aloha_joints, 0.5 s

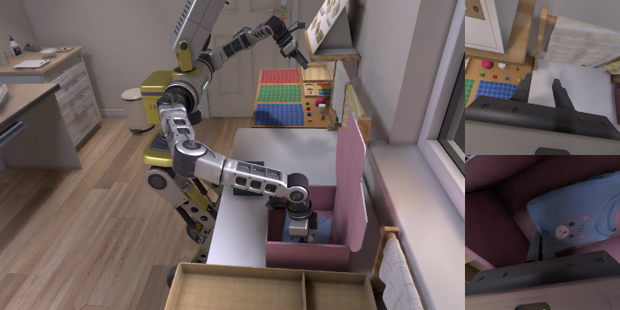R joints 89 67 -103 69 -86 68 -172, 493 -506 47, 14 -1 -99, 13 99 1, 4. L joints 104 58 -74 115 75 -90 55, 492 238 326, 64 0 -76, -1 -100 0, 42. Torso joints 334. Base. Camera 442 -1194 810, -17 82 -55, 99 16 -6
[1.813, 1.015, -1.291, 2.014, 1.311, -1.565, 0.954, 0.38, 1.547, 1.174, -1.804, 1.200, -1.494, 1.187, -2.995, 0.03, 0.334, 0.000, 0.000, 0.000]

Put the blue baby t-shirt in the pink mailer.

[1.814, 1.014, -1.291, 2.014, 1.312, -1.566, 0.953, 0.38, 1.539, 1.152, -1.802, 1.172, -1.502, 1.167, -2.980, 0.00, 0.334, 0.000, 0.000, 0.000]
